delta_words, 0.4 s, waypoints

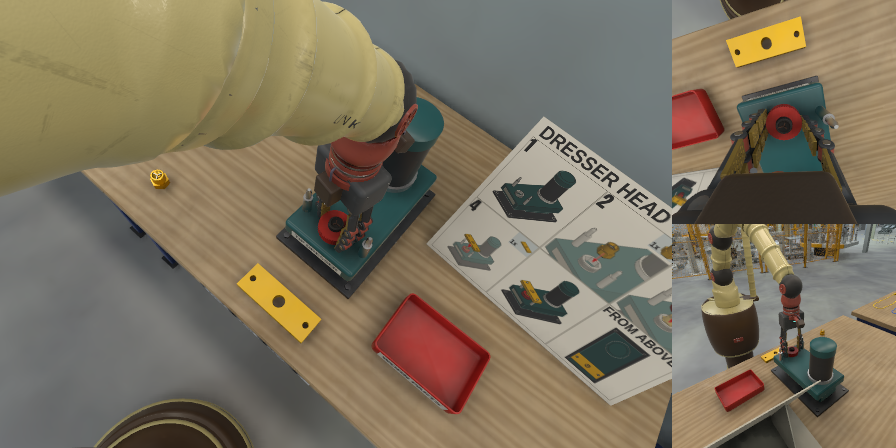R 71 537 262, 0 100 0, -62 0 79, 53. Camera 1514, 12 89 43, 99 -13 0

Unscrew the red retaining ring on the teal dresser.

R left 1 up 1 cw 17 open 15
